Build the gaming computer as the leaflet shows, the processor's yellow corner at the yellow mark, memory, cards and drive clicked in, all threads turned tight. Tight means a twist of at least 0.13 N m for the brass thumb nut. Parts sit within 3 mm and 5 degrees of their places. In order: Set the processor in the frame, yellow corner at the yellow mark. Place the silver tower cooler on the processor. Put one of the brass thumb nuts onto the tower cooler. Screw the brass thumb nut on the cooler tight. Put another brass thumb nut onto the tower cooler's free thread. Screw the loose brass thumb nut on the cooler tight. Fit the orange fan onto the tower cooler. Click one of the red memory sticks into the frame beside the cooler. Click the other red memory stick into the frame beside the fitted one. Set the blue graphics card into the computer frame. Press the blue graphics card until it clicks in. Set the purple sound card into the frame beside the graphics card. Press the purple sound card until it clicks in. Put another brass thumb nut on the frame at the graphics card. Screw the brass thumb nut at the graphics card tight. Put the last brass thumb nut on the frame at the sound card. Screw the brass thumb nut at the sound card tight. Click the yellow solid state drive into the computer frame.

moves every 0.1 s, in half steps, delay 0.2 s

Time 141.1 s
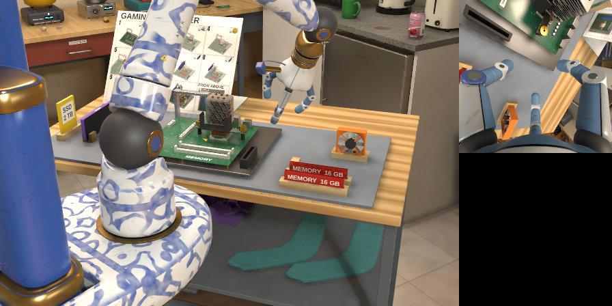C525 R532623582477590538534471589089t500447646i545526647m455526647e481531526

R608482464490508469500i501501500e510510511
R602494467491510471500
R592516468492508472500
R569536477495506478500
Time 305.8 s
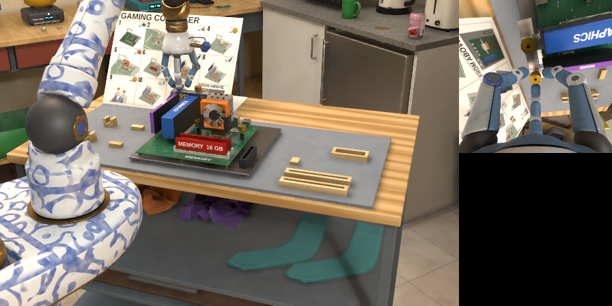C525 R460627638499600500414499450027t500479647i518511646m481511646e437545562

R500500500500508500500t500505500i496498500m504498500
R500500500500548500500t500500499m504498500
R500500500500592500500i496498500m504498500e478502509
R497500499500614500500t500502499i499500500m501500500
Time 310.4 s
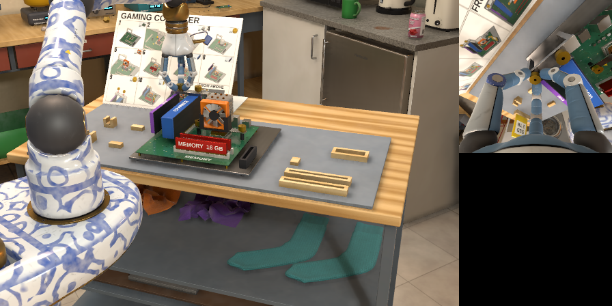C525 R460628638499600500495500400019t500481647i515509646m487510646e411557574

hold
Rm498500501
R500498500500470500500
R498496501501426502500
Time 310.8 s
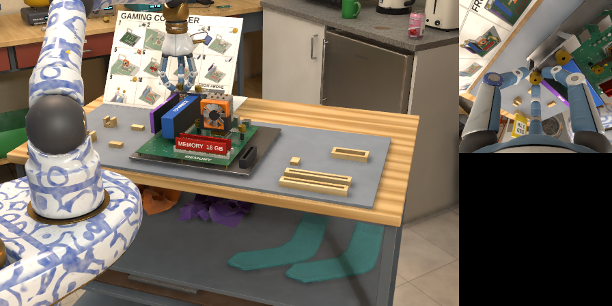C525 R460628638499600500495500400028t500478647i518510646m480512646e411557574

R498496501501398502500m501499500
R500496500500388500500
R500498500500390500500e512488492
R500498500500390500500
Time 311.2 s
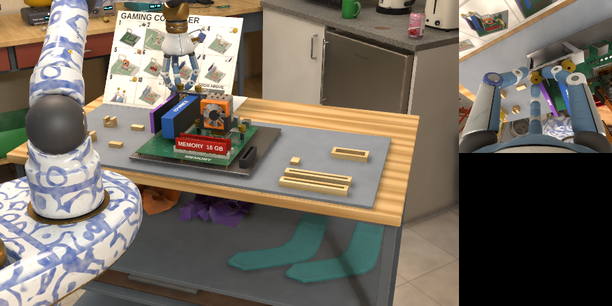C525 R460627638499600500548501412028t500478647i519511646m481511647e414554572

R500498500501388502500
R502498499501390502500
R502500499502388499500
R500500500502388499500
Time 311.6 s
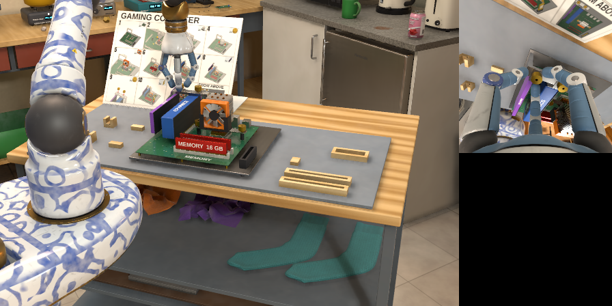C525 R460627638499600500593501464028t500478647i519511646m481511647e417552571

R499500498500388500500e514492493
R500500500500388500500
R500500500500388500500
R500498500500388500500
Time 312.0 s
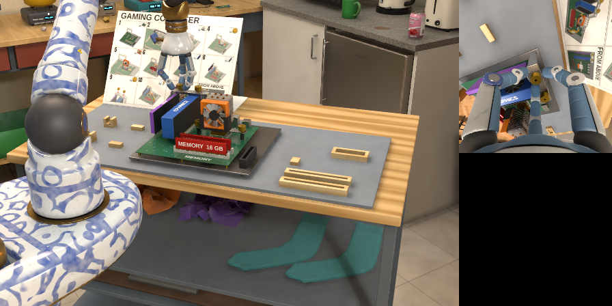C525 R460627638499600501590501544028t500478647i519511646m481511647e420549569

R502498499500390500500
R500500500500390500500
R500500500500390500500e515496494
R500500500498388501500
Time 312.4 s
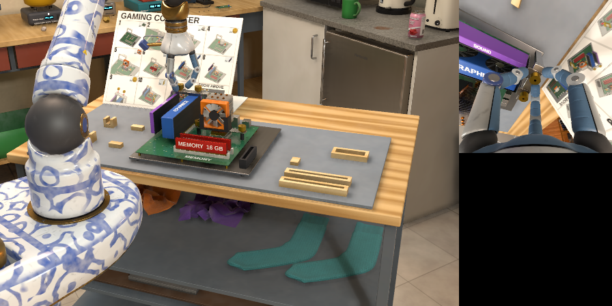C525 R460627638499600501520499598028t500478647i519511646m481511647e426547566

R500500500498390501500
R502500499501390502500
R499500498501390502500
R499500498500390500500
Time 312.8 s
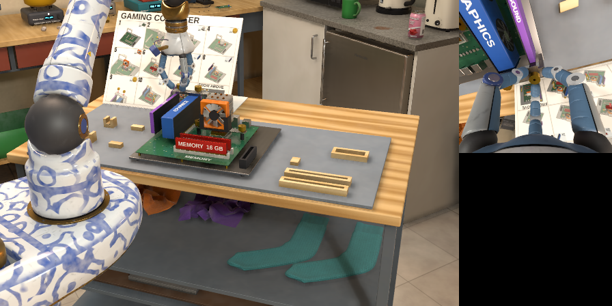C525 R460627639499600500451500587028t500478647i519511646m481511647e429546566

R500500500500388500500e513498495
R500498500500390500500
R500500500500388500500
R500500500501388502500
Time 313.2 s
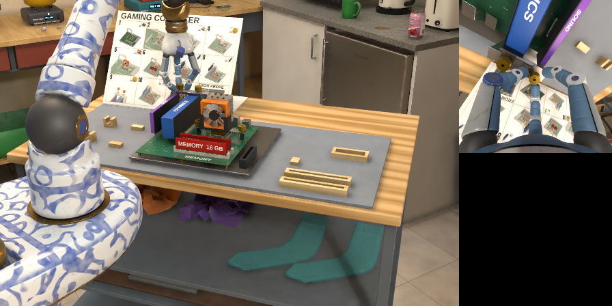C525 R460627638499600500401499514028t500478647i519511646m481511647e434545564

R500500500501416502500
R500498500502460499500
hold
R500500500500500500500
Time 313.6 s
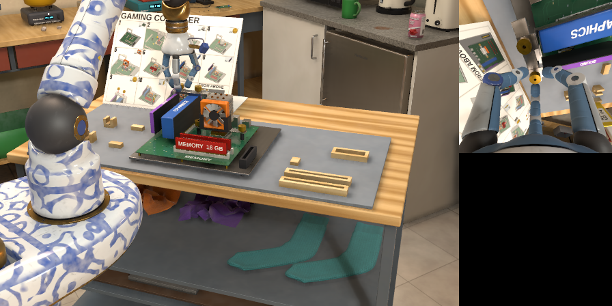C525 R460627638498600500414499450028t500478647i519511646m481511647e437545562

R502500499
Rt500501500m501500500
R502500499t500506500i496498500m505498500
R502504499
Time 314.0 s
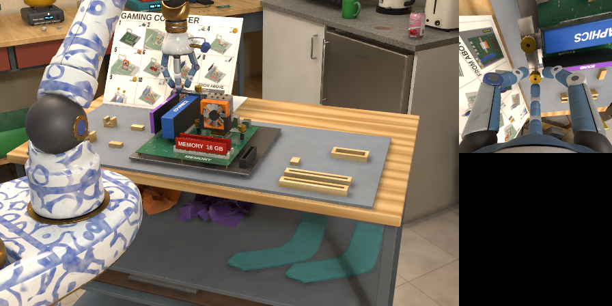C525 R460627638499600500414499448028t500478647i519511646m481511647e437545562

R502504499t500506500i496498500m505497500
Rt500506500i496498500m505497500
R500502500500528500500t500501499i496497500m505497500
R500502500500572500500t500504498i498499499m504498498
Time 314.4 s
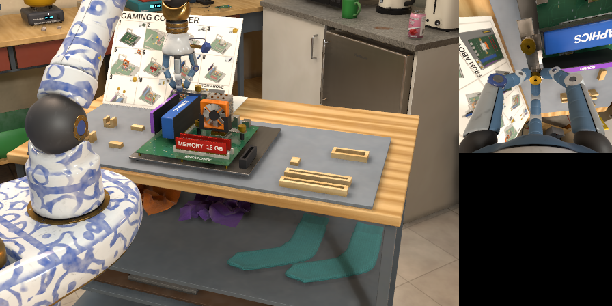C525 R460627638499600500414499449019t500483647i516509646m485509647e437545562

R499502498500602500500t500508496i494497496m508494494
R500502500500612500500t500512495i488496494m512491492
R500502500500612500500t500512494i487496493m513489491e473504509
R500500500500612500500t500510496i489498496m509486493
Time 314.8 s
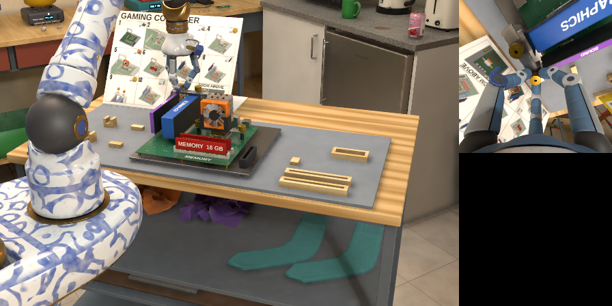C525 R460627638499600500401499489015t500485647i514506646m487509647e435545563

R500500500500612500500t500511495i488499495m508482492
R501500502500612500500m506478492
R503500501497612499500t500512494m504476492
R500500500498612501500i489494494m505487495
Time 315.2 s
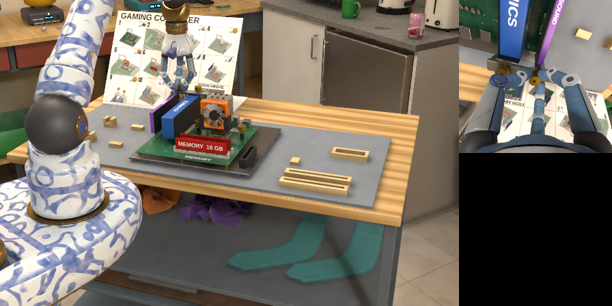C525 R460628638499600501431498573015t500485647i512507645m494516645e429546565

R496500497498614501500i489490493m509492494
R489500497501612502500i489488493m509495495e473504509
R483500498499612503500
R481500498499614503500
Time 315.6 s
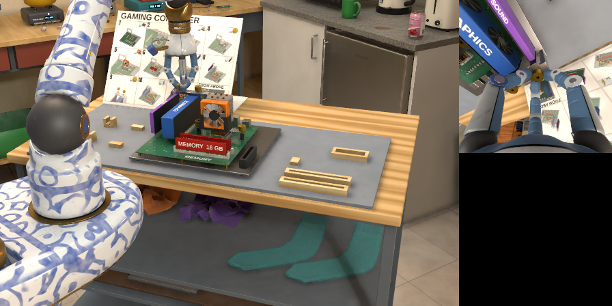C525 R463628638500600501505499600014t500484648i519511647m496504642e426547567

R479500504498614501500
R485500506497616499500
R493502508498614501500i482492492m505499497
R497502511500614500500i488489493m508500496
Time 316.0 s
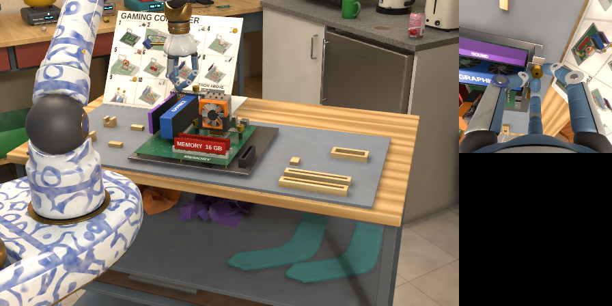C525 R461627637499600500575500566010t500487646i519509648m496500641e421548568

R497502513500614500500i491488494m509501496e478518514
R499502512502614499500i485492492m507500497e478518514
R502502513502610499500e481518512
R505502511501610497500
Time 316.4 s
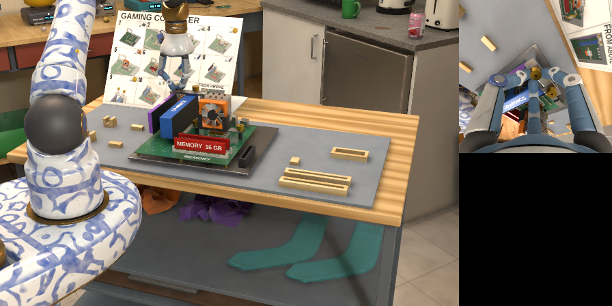C525 R459627637498600500600502499012t500484647i516508647m493500642e418550570

R509502509499612498500i490490493m511498495
R511502508499614498500
R512500505501612497500i489490493m510496495
R510502502499612498500
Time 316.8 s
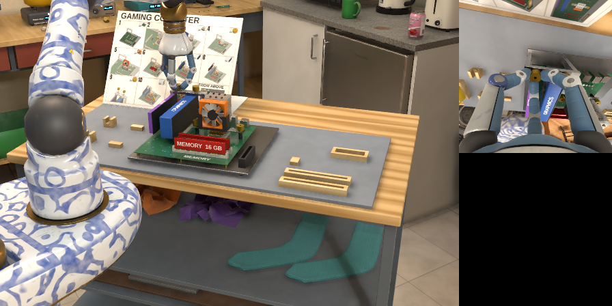C525 R458627638498600500561501421013t500483647i512510646m490504644e414554573

R509502500499584498500i490495495m512490493
R510502502499542498500i488497494m511488493
Ri489499495m512486492
Rt500512495i489500495m512485491
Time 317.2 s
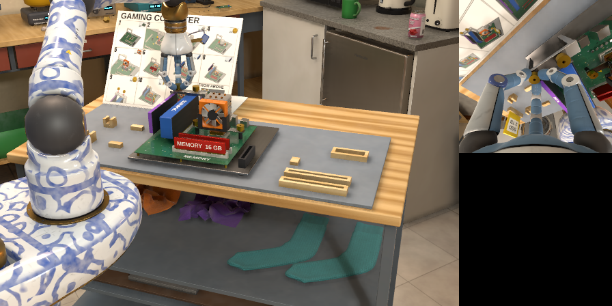C525 R459627638498600500499500400014t500485647i511506645m487509646e412556574

R502500499500500500500i489500495m512484491
Rt500511495i489500495
hold
Ri493497496m513484490
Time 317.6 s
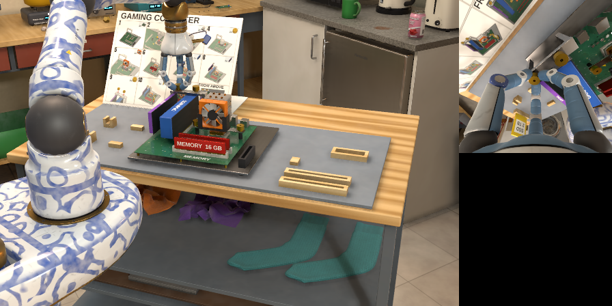C525 R459627638498600500496500400014t500485647i510509645m486509647e412556574

hold
R500500500t500512494i496497497
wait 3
Rt500508497i497498499m509491494
Rt500502499i499499500m502498499
Rt500499500i501500500m499500500
Rt500499500i501501500m499500500
Rt500498500i502501500m499500500
Rt500498500i502501500m498501500
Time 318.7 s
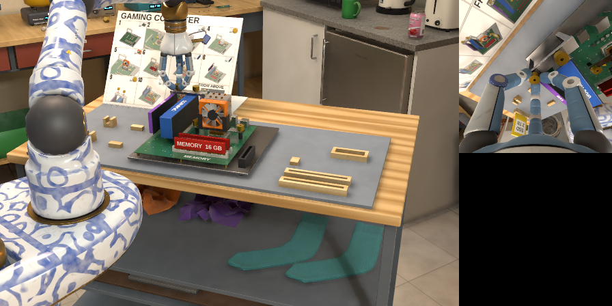C525 R459627638499600500497500400018t500483648i509513645m485509647e412556574

Rt500494499i506501500m496502499
Rt500496499i507499501
Ri506499501m498501500
Ri504498502
R502500499500486500500i503499501
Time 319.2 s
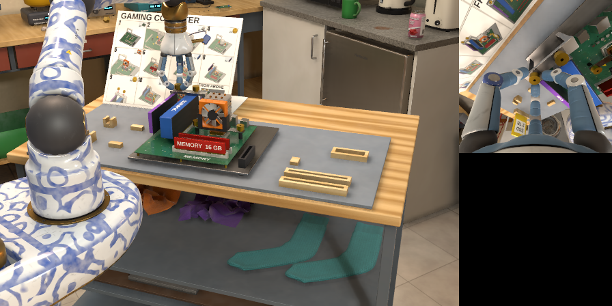C525 R459627638499600500497500400026t500478647i516512645m481510646e412556574

R504500498502446499500
R506500499503408501500
R504498498501390502500i501500500
R502498499500390500500
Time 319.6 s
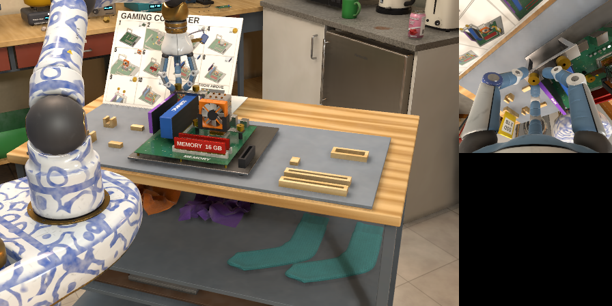C525 R460627638499600501532501405028t500478647i518511646m481511646e414554573

R498498501503388501500e512488492
R500498500503388501500
R500498500502388499500
R500498500502388499500
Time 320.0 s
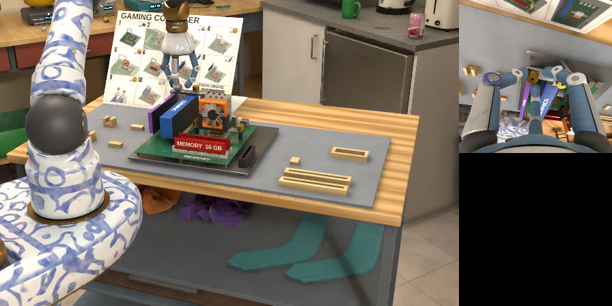C525 R460627638498600501591502458028t500478647i519511646m481511646e417552571

R502500499500390500500
R502500499500390500500
R500500500500388500500
R500500500501390502500e516494492
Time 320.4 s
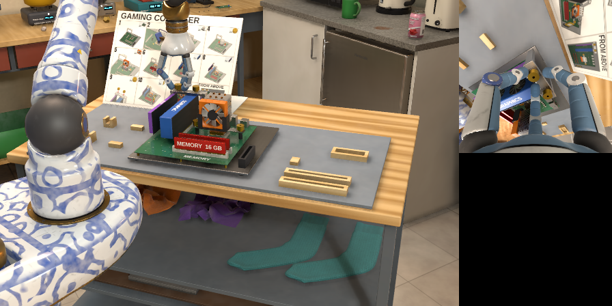C525 R460627638498600501596501528028t500478647i519511646m481511646e420549569

R500498500503388501500
R500500500502388499500
R500500500500390500500
R500500500500388500500
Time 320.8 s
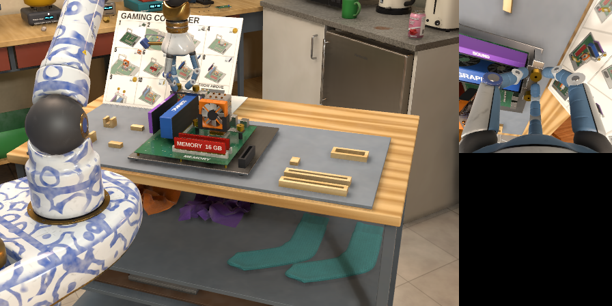C525 R460627638498600501536500593028t500478647i519511646m481511646e425547567

R500500500500390500500
R499498498502390499500
R500500500503390501500e514496493
R500500500500388500500
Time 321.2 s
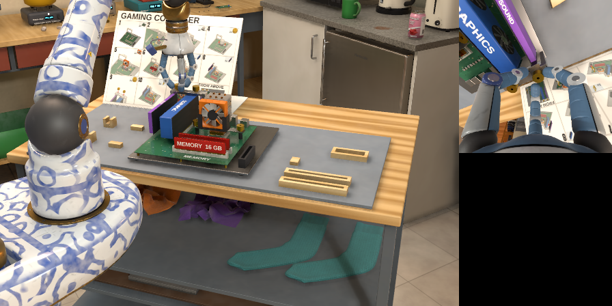C525 R460627638498600501457499590028t500478647i519511647m481511646e430546565

R500500500500388500500
R500500500502390499500
R502500499502390499500
R500498500500390500500
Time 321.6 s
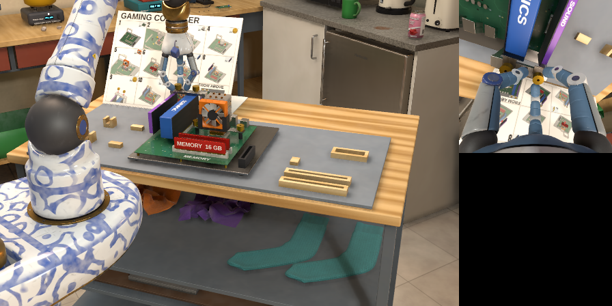C525 R460627638498600501408498540028t500478647i519511647m481511646e432546564

R500500500500390500500
R500500500502402499500
R499500498502442499500
R499498498
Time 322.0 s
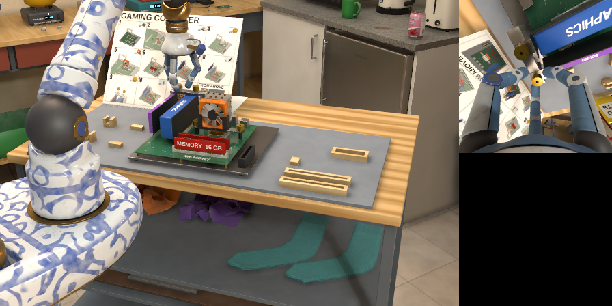C525 R460627638498600501408499462028t500478647i519511647m481511646e437545562

Rm500501500
hold
hold
R498500501t500501500i499499500m502500500
R496500500t500505500i496497500m505497500
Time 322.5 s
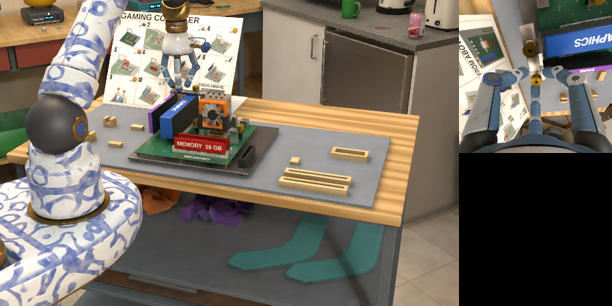C525 R460627638499600501415499447029t500478647i519511647m480511647e438545562

R496500500
R497498499498508501500t500505500i496498500m505497500
R500500500498548501500t500505500i495498500m500500499e486502507
R500500500500592500500t500505500i496498500
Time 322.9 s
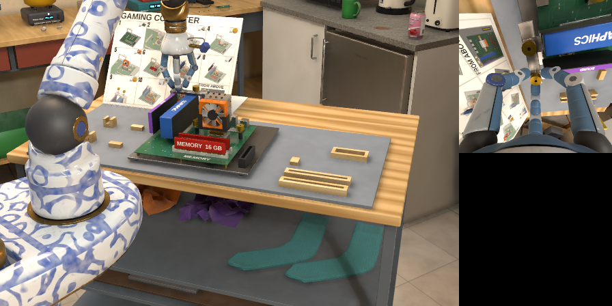C525 R459627638498600501414499449020t500483647i516509647m484509647e438545562

R500500500500616500500t500505500i495497500
R500498500500620500500t500502499i496498498m505497499
R500500500498620501500t500505496i490496494m510494496
R498500501498620501500t500508495i484495491m515491493
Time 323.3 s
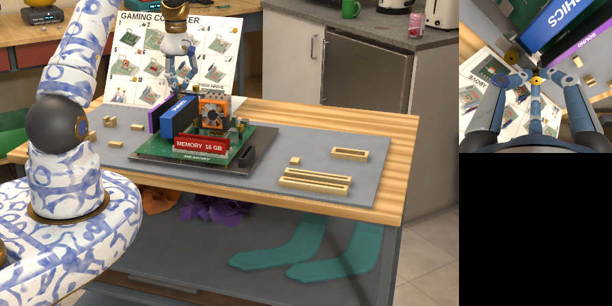C525 R459627638498600501403498523016t500487647i514506648m484510647e433545563

R499498503500620500500t500509495i482497491
R499498503500620500500t500508496i482501492m512491493e471506510
R501498502500622500500i481504492m510488493
R499496503498620501500i481506493m508485493
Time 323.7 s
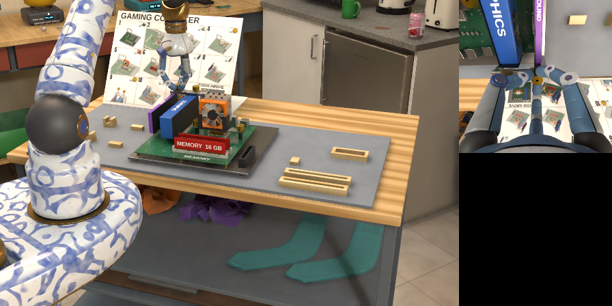C525 R459627638498600501446498584013t500488645i515500646m488511646e431545564

R500496504498620501500i481508494m507483493
R501498506500622500500
R503498505499622498500t501506497m510486492
R504496507499624498500t501506498m513492493
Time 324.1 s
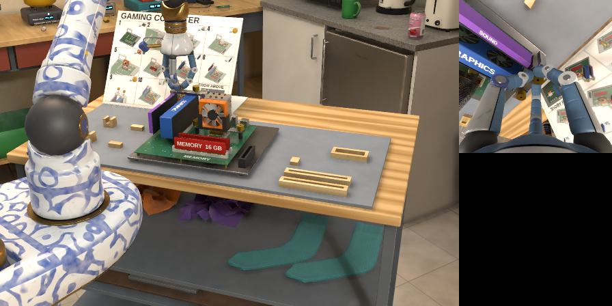C525 R459627637498600500539501592009t500490645i512495644m486504645e424547567

R507496510500620500500t500507497i484511495m513497494e478514514
R508496507500622500500i488503495m510502497
R507498501499622498500t500506497m509501497
R506498499499618498500
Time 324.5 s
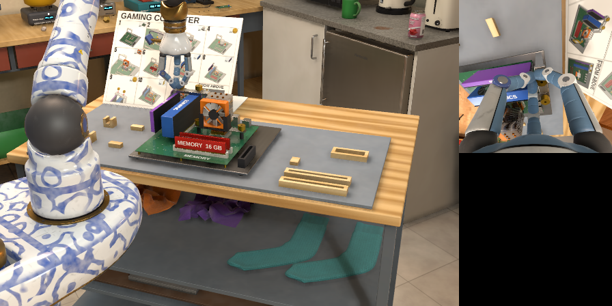C525 R458627639497600500596502528002t500492644i509498643m491500643e420549569

R508500498500576500500i488502496m509499496
R510500497500530500500
Rt500499503i499509504m498505504
Rt500501502i496508504m500504504
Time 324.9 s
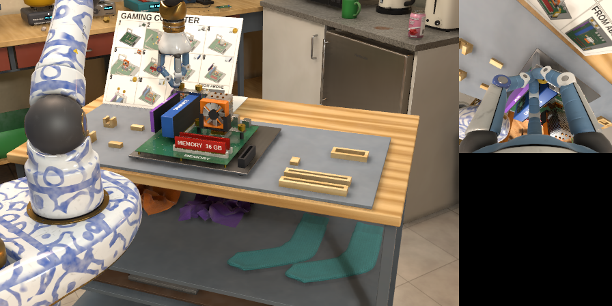C525 R458627639497600501596503473002t500492644i510495643m492501643e417551570

R502500499500500500500m500502503
Rt500505500i494508502m499502501
Rt500504498i493507499m504498498
Rt500509495i487502494m510495494
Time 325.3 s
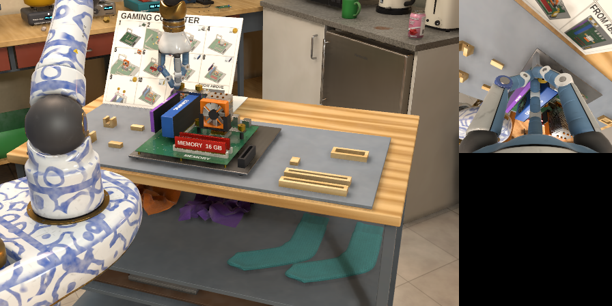C525 R457627639497600501596503473005t500491647i511496646m491504647e417551570

Rt500513492i482499490m515492491
R502500499500500500500t500507496i488503495m508496496
Rt500503498i493506498m503499499
Ri493505498m502499499
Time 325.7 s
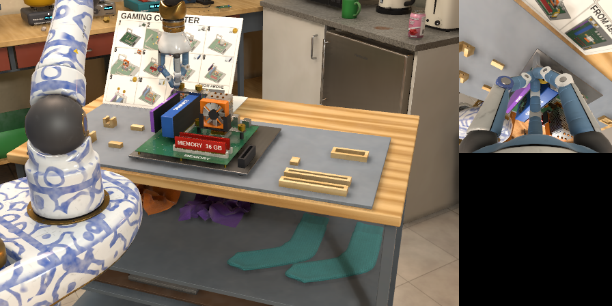C525 R457627639497600501596503472000t500493646i510497646m495503645e417551570

Rt500503498i493505499
R502500499500500500500
Ri493505499
R502500499
Rt500502499
Ri495502498
Rt500499499i499504499m500500499
Rt500491500i506508501m493504501
Rt500485500i512512501m488507501
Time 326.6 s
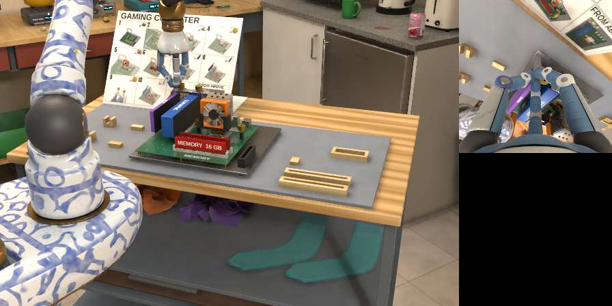C525 R457627640497600502596503472001t500492646i510499646m494504645e417551570

Rt500486500m488507501
Rt500493500i508510501
Ri503508501
Ri500506500
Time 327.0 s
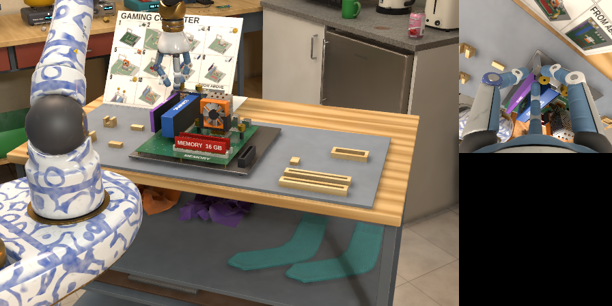C525 R457627640497600502596503472030t500477646i522510647m482510646e417551570

Ri498501500
Rt500501500i497498499
hold
Ri496497499
Ri495496499
R499500498500496500500
R503500496499462498500
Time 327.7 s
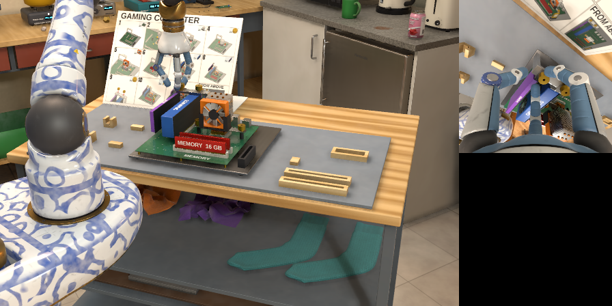C525 R457627640497600502596503472030t500477646i521512647m481511646e417551570

R508502494499420498500i495497499
R509504495499396498500i495497499
R507504496502388499500
R504502495502386499500
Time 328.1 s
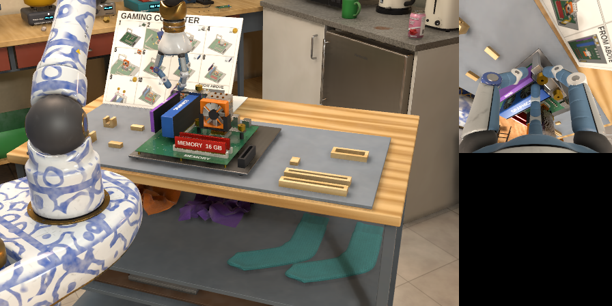C525 R458627639498600500598502520029t500477646i519510647m481511646e420549569

R503500496499390498500i499500499e512492494
R502502499499390498500i500500499
R502502499500388500500i501501500
R502500499500388500500i502502501
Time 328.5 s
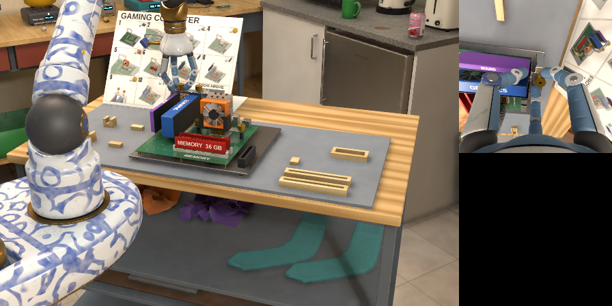C525 R459628638499600500552500585027t500477646i517509646m480511646e423547567

R500498500500388500500
R498498501500390500500m502501500
R497500504500388500500m504502500
R496500505500388500500m505504500e513500495
